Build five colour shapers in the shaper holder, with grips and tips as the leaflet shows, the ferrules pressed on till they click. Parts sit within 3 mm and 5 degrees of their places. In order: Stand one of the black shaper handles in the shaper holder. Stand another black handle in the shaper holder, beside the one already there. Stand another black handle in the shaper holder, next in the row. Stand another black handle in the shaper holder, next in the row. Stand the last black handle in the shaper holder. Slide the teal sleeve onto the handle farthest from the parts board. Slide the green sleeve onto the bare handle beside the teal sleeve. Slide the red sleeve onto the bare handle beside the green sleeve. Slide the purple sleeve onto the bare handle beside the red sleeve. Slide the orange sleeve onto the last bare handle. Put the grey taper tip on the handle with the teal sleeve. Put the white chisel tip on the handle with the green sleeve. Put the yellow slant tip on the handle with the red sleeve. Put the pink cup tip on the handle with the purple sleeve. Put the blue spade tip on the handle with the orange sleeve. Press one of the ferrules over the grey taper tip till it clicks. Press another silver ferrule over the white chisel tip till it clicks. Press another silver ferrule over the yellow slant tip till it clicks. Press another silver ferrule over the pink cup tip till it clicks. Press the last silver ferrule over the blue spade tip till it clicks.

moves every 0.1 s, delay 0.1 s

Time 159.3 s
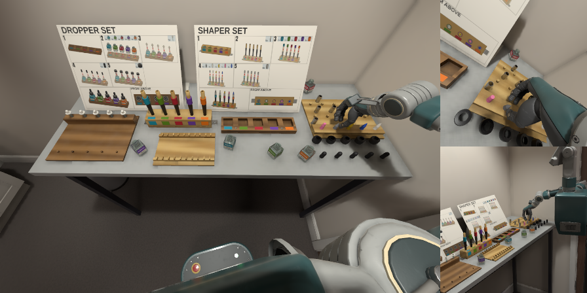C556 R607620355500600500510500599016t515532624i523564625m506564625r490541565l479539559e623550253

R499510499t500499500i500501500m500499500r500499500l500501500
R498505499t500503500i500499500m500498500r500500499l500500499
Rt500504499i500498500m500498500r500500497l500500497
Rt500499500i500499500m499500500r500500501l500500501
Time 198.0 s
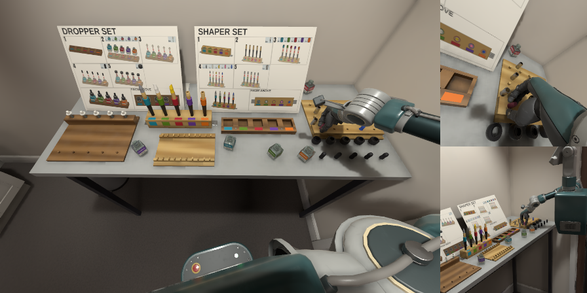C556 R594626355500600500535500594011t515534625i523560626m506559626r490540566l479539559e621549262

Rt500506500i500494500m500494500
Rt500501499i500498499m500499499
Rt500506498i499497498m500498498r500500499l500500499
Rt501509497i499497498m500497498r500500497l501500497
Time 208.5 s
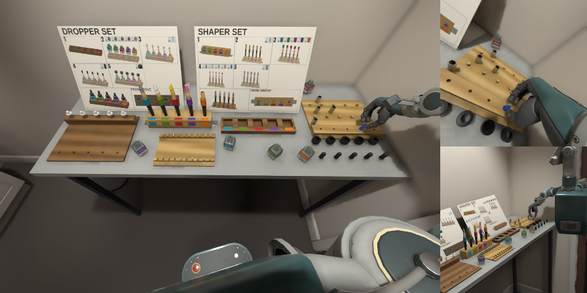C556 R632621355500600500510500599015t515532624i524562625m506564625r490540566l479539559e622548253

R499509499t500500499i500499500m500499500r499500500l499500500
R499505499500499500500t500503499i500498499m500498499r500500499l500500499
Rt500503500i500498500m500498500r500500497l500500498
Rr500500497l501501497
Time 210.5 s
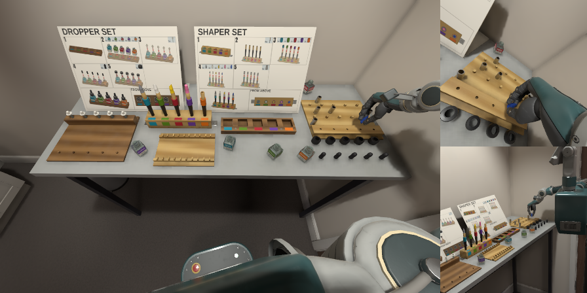C556 R624614356500600500509500600004t515537625i524555626m507557625r490540560l479540555e622548251

R445474504i499496498m499496498r499501498l500501499
R444477504
R443479504l500501499
R443481504m500497499r500501499
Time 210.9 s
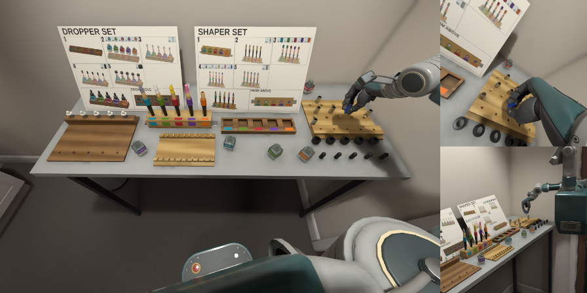C556 R603603358500600500510500600003t515537624i524555625m506556625r490541559l478541553e622548253

R443482505
R442483504
R442484504
R441485504
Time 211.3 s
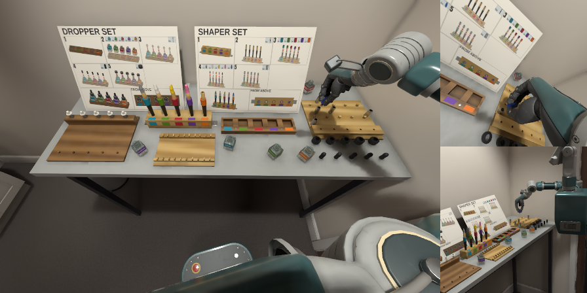C556 R581596359500600500510500600003t515537624i524555625m506556625r490542558l478542553e621550263

R441486504
R441487503
R441488503e480504545
R441489504e475502546
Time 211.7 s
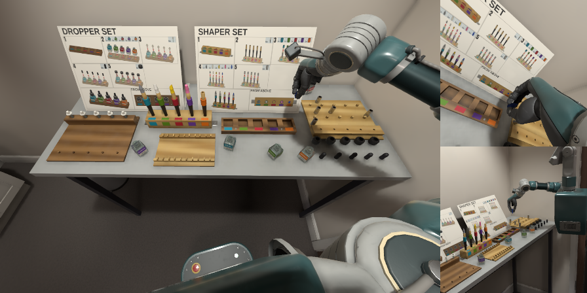C556 R557590361500600500510500600003t515537624i524555625m506556625r490542558l478542553e616554280

R441489504e471501546
R441491504500500501500e468502544
R441491503
R441492503
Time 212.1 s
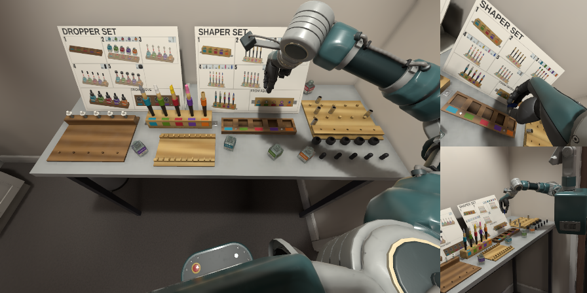C556 R534586363500600500510500600003t515537624i524555625m506556625r490542558l478542553e604555299

R440493503
R440494504
R441494503e451495532
R443495503e452493527
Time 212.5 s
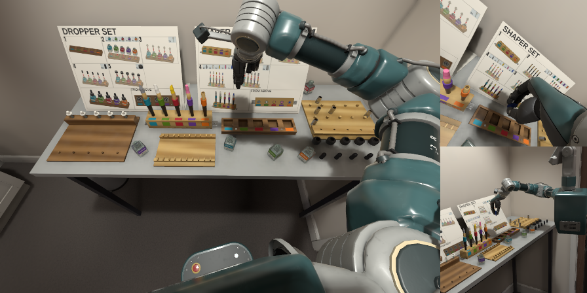C556 R510584365500600500509500600003t515537624i524555625m506556625r490542558l478542553e586555316

R446496503
R456497502
R468498501
R483498500
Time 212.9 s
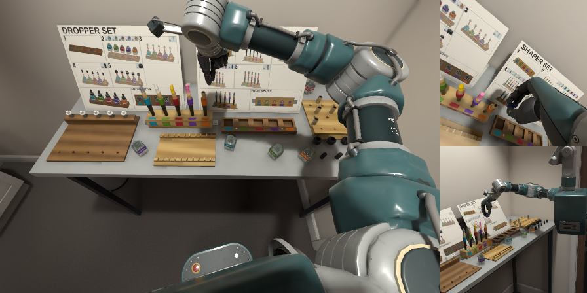C556 R489582366500600500509500600003t515537624i524555625m506556625r490542558l478542553e567552325

hold
hold
hold
hold
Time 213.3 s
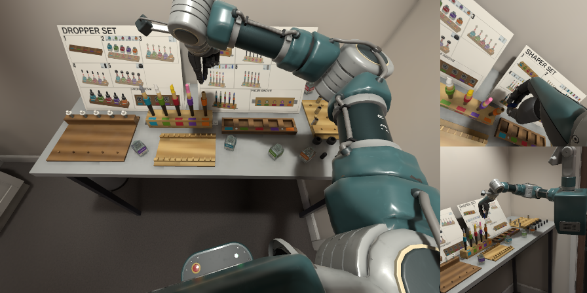C556 R485581367500600500510500600003t515537624i524555625m506556625r490542558l478542553e563552326

hold
hold
R500500498
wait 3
R499508499
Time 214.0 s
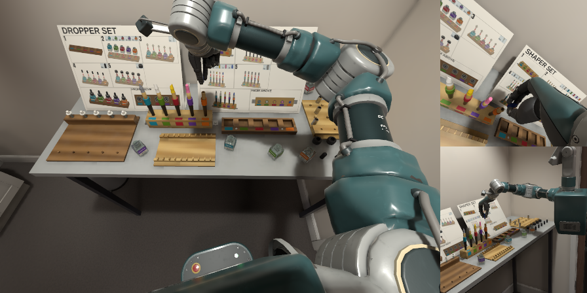C556 R485582367500600500509500600003t515537624i524555625m506556625r490542558l478542553e563552326

R499516499
R500520499500500499500
R500517498
R499513498
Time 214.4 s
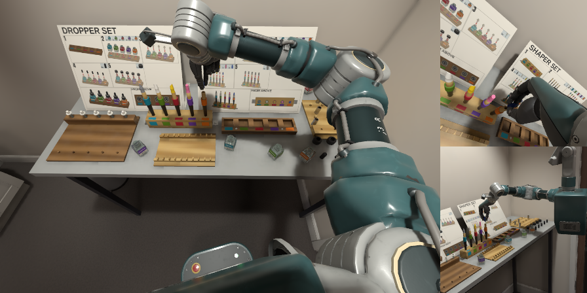C556 R485588367500600500509500600003t515537624i524555625m506556625r490542558l478542553e564555326

R499510498
R499505499
R500501499501500500500
hold
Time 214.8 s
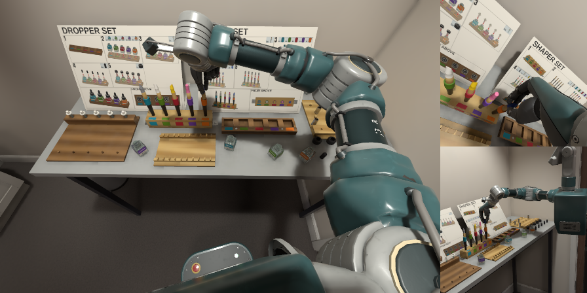C556 R485591367500600500509500600003t515537624i524555625m506556625r490542558l478542553e564557326

hold
hold
R499501499
R499502499t501506498i500497499m500498499
R499502499t500502500i500499500m500499500
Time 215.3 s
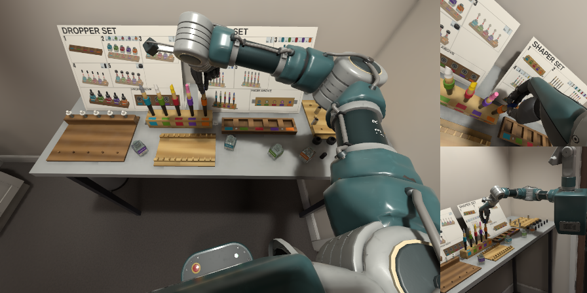C556 R485591367500600501509499600003t515537624i524555625m506556625r490542558l478542553e564557326

Rt500499500i500501500m500501500
Rt500498500i499501500m500501500
Rt500498500i500502500m500502500
Rt500498500i500503500m500503500
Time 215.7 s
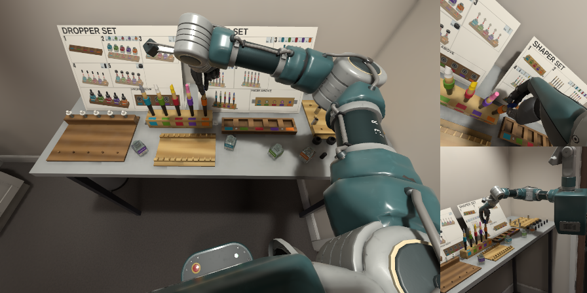C556 R485592367500600501509499600007t515535625i524557626m506557625r490542558l478542553e564558326

Rt500495500i500506500m500506500r500499501l500499501
Rt500493500i500508500m500507500r500500502l501498503
R499497498r500497504l500499502
R499486498r500497504l500500502
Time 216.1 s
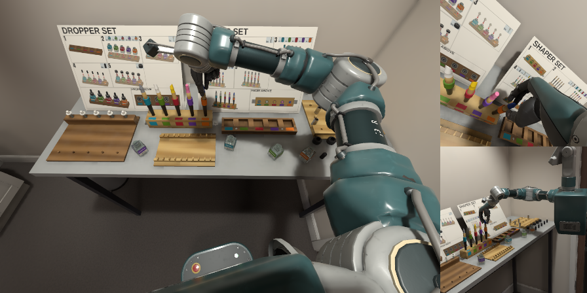C556 R485592367500600501509499600019t514529625i524564625m506564625r490542560l479540555e564558326

R500474499r500498503l500500502e499484501
R503470499500499499500t501497500i500503500m500503500r500500502e502483500
R508475499499498498500r500500502l500500502
R519481500499498497500t500498500r500500502
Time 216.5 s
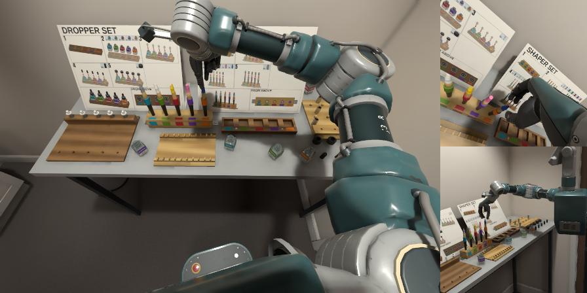C556 R486583367501600501508499600026t515526625i524567626m506567625r490539564l478540557e564553326

R532486501500497496500r500501501l500500502
R545490501500497496500r500501501
R554494501499497496500r500501501
R558497502499497496500l501499500e547499475
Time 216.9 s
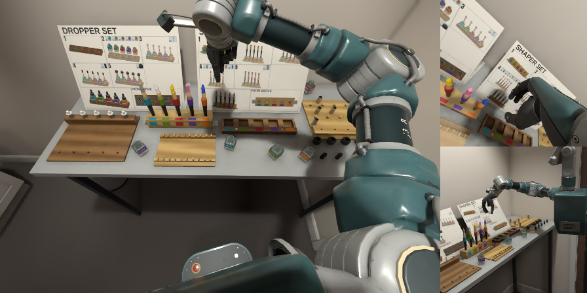C556 R501578368506600500505500600028t515525625i524568626m506568625r490540565l478540559e573551323

R559500502499497496500l501499500e545498472
R558502502500497496500
R558504501500498497500l500500501
R558504502500498497500
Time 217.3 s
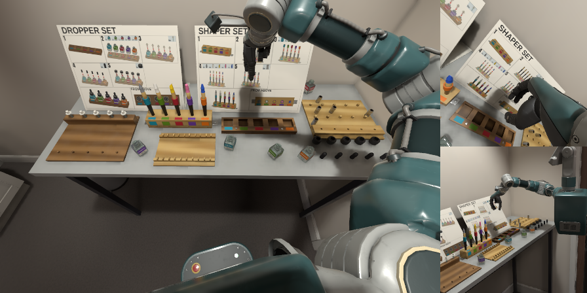C556 R525578369511599499500501600028t515525625i524568626m506568625r490540566l479539559e591550312

R558506502499498497500
R558507502499497496500
R558508501
R558509501500498497500
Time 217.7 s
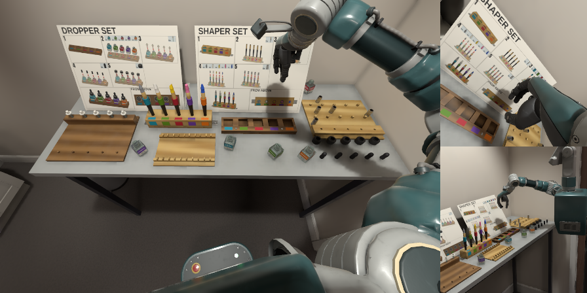C556 R549581370515599499497502600028t515525625i524568626m506568625r490540566l478539560e605552298

R557509502500498497500
R557511502500498496500
R557512502500498497500
R557513501500498497500
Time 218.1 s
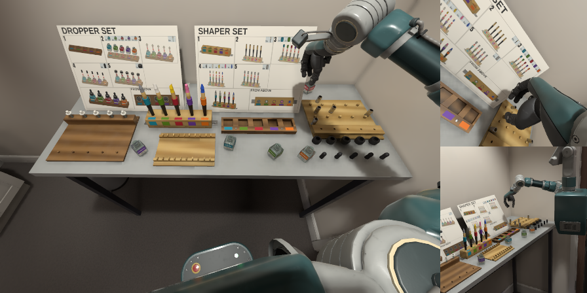C556 R572585372519598499494503600028t515525625i524568626m506568625r490540566l478539560e613553285

R556514501500498497500
R556516501500498497500
R556517501500498497500
R555518501500498497500
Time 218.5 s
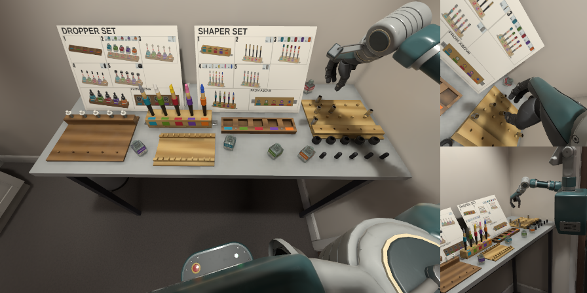C556 R595592373523597499491503600028t515525625i524568626m506568625r490540566l478539560e618552274

R554519502500498497500
R554522502500498497500
R554523501500498497500
R552525501500498497500
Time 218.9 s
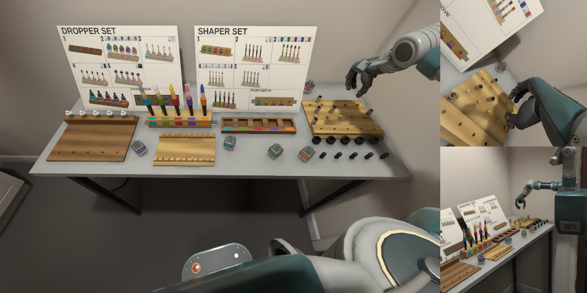C556 R618600374526596499488505599028t515525625i524568626m506568625r490540566l478539560e619552269

R550527501500498497500
R548529501500498497500
R545528501
R536523500500499498500
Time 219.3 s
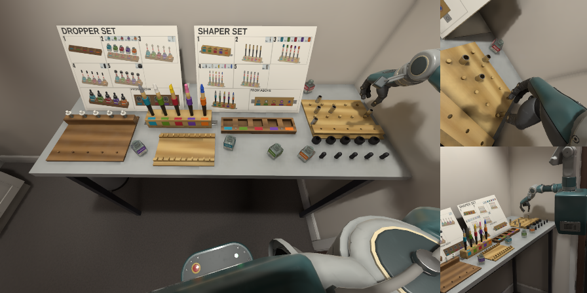C556 R638612375530595499486506599028t515525625i524568626m506568625r490540566l478539560e619553270

R524517499500499498500
R511509499
R503502499
hold
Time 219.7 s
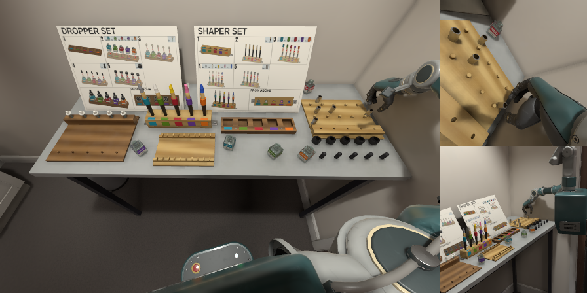C556 R648618376531595499485506599028t515525625i524568626m506568625r490540566l478539560e618555274

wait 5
R498499499
hold
hold
R497504498t500505500i500495500m500495500
R496510498t500506499i500497499m500498499l500500499
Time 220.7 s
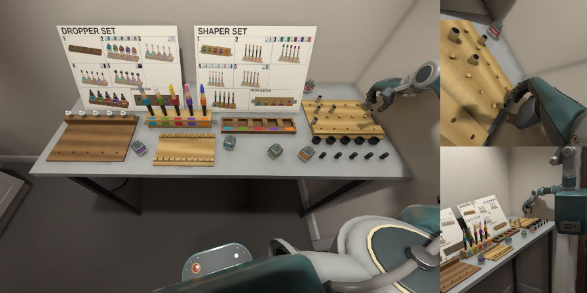C556 R648618376531595499485506599028t515525625i524568626m506568625r490540566l478539560e618555274

R498514499t500503500i500498500m500499500l501500500
R500515499t500502500i500499500m500499500
R501513499t501506498i499496499m500496499r500500498l500500499
R500509498t500501500i500499500m501500500r500500501l500499500
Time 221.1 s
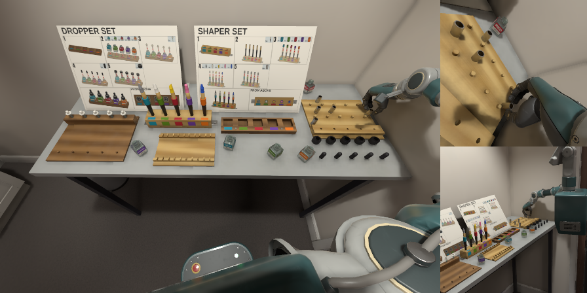C556 R647624376531595499485506599019t515530624i524565625m506565625r490540566l479539560e617556275

Rt500505499i500498500m500498500r500500499l500500499
Rt499497501i500501501m500500501r500500501l500500501
R499499499
Rt500502501i500495500m500496500
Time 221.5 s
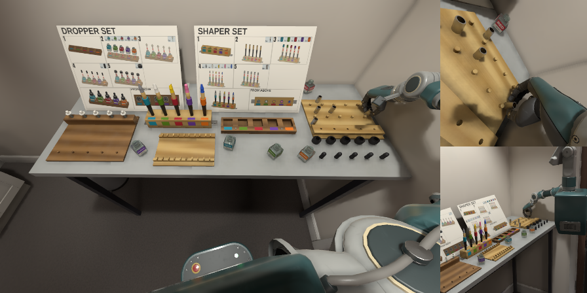C556 R647626376531595499485506599016t515532624i524563626m506563625r490540566l479539559e617556275

Rm500495500
Rt500505500i500494500m500495500
Rt500501500i500499500m500495500
Rt500504499i500497499m500499500
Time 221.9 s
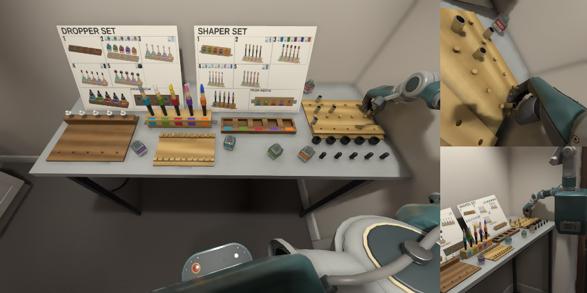C556 R648626376531595499485506599011t515533625i524560626m506559626r490540566l478539560e617556276

Rt501510497i499495498m500498498r500500499l501500499
Rt502515495i499493497m500496497r500500497l501500497
Rt502517494i498492497m500494496
Rr500500497l501500497
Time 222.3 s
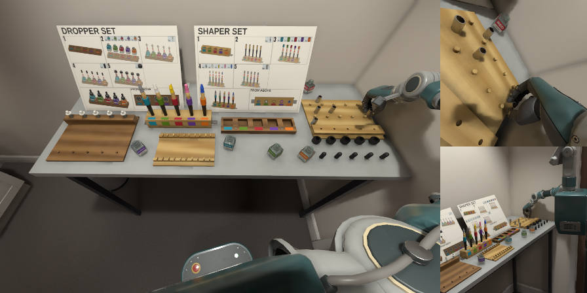C556 R648626376531595499485506599009t514535624i524559625m506558625r490540564l479539558e617556276

Rt502514495i498491497m499493497r500500497l501500497
Rr500500497
Rr500500497l500500498
hold
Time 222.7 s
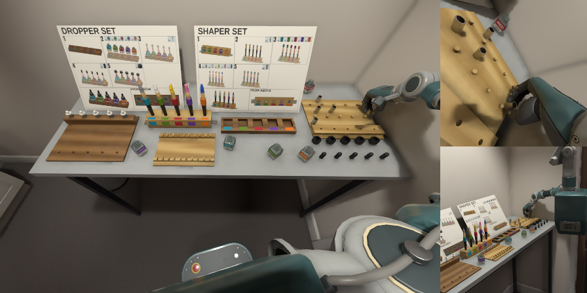C556 R648626376531595499485506599008t514535624i524559626m506558625r490540561l479539555e617556276

R499497498m500494498r500501497l500500498
R498490498
R496481499
R489476499500500501500t503514496r499501499l500501499
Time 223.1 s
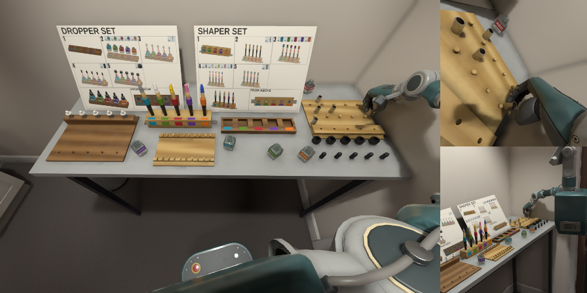C556 R647624376531595499485506599008t514536624i524559626m506558625r491540558l479539553e617556275

R479475499
R466475499499499502500
R455474500499499503500r500501499l500501499
R449475499498499503500
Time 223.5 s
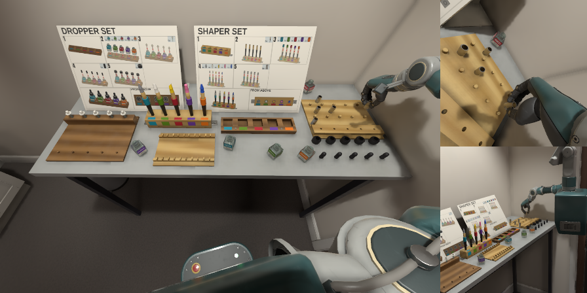C556 R638614376529596499484506598008t515535624i524559626m506558625r490541557l479540552e618554272

R447477499498499503500
R445478500498499503500r500502499l500501500
R445480500
R444481500499499502500
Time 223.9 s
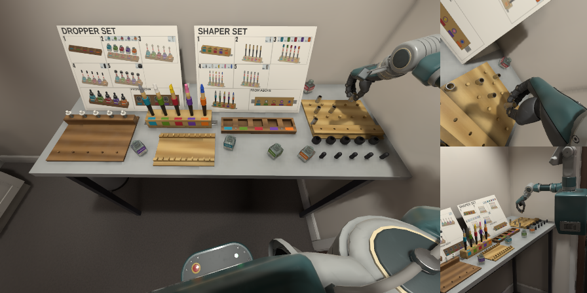C556 R616605376526597497483508598008t515535624i524559626m506558625r490543556l478542551e619553272

R444481499499500502500
R444482499499500502500
R443483500499500502500
R444484500
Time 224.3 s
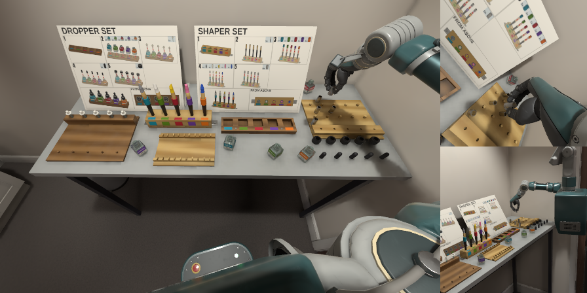C556 R594598376524597496482509598008t515535624i524559626m506558625r490543556l478542551e617554276

R443484500e489502524
R443485499e488501525
R443485499
R443486499
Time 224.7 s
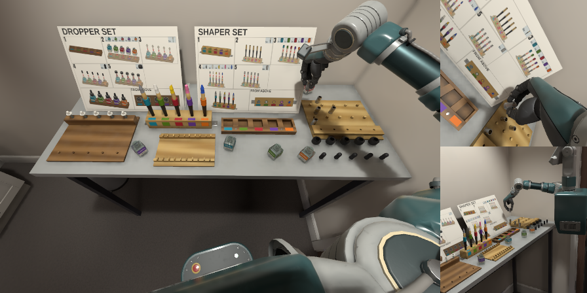C556 R572592376523597496482509598008t515535624i524559626m506558625r490543556l478542551e613555286

R443486499
R442487499
R442487498t501514495i498490497e474499532
R442487498
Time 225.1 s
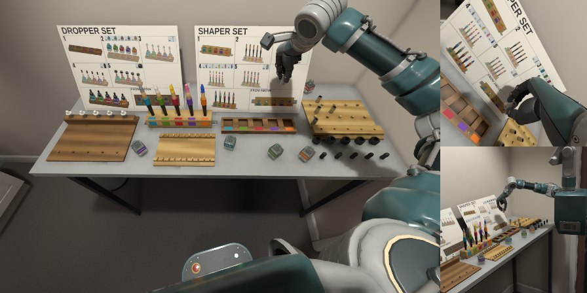C556 R549587376523597495482509598008t515535624i524559626m506558625r490543556l478542551e604556299

R443488498
R442489498500501499500
R442490498
R441490498501501499500
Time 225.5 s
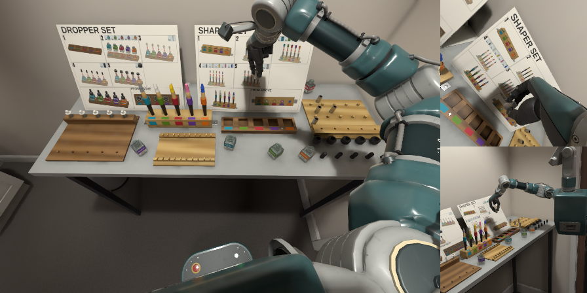C556 R526582375524597495483509598008t515535624i524559626m506558625r490543556l478542551e590555312

R442490497501501499500e455492526
R442491496501501498500e453491524
R442491496e450491520
R442493496501500498500e449492517
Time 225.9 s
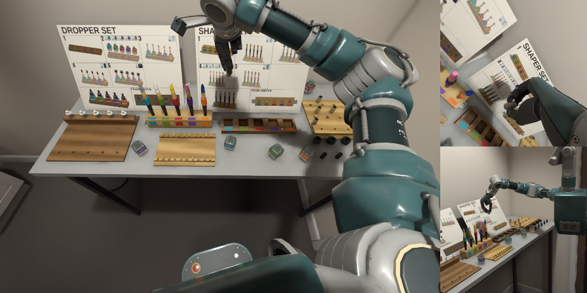C556 R503578375526596496485508598008t515535624i524559626m506558625r490543556l478542551e572552323

R442494496502501498500
R442495495
R441496494501501498500
R442496494501501498500
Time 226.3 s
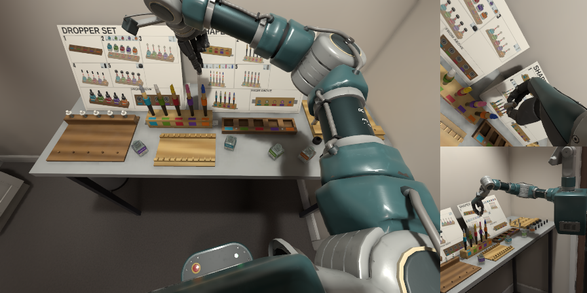C556 R480576373528596497486507599008t515535624i524559626m506558625r490543556l478542551e551550329

R441497493502501498500e445484498
R442499492e447480494
R443499491502500499500
R444502490501500499500
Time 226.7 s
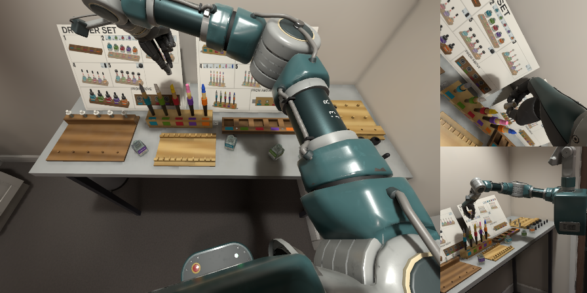C556 R457575371531595498487506599008t515535624i524559626m506558625r490543556l478542551e528544329

R447504489e445490484
R458504491e456485484
R471502493501501500500e470486485
R486502495e484493491
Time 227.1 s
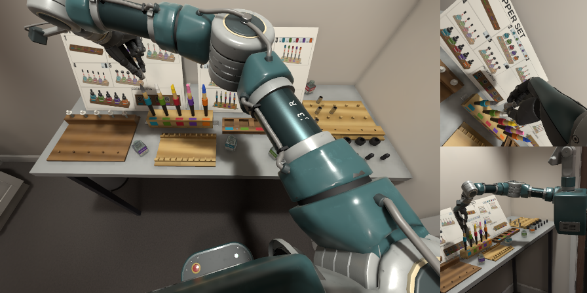C556 R438577368532595498488506599008t515535624i524559626m506558625r490543556l478542551e508539323

R495500497e494497496
Re499501500
hold
hold
